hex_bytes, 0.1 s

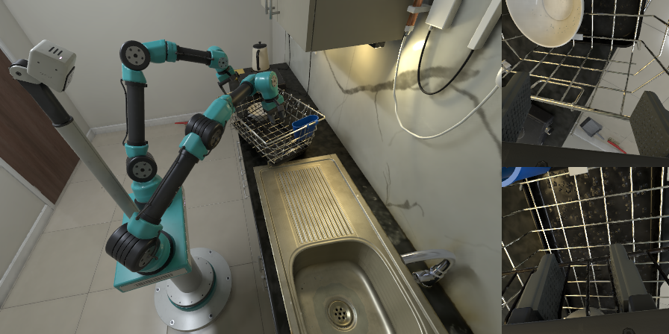R 78 650 988, 24 97 -5, -84 18 -51, 45. L -150 595 1238, 30 95 11, -89 33 -31, 94. Camera 1737, -6 70 71, 100 8 0

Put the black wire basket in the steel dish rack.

7D98258F879381D7E5A018027FF800800800800000
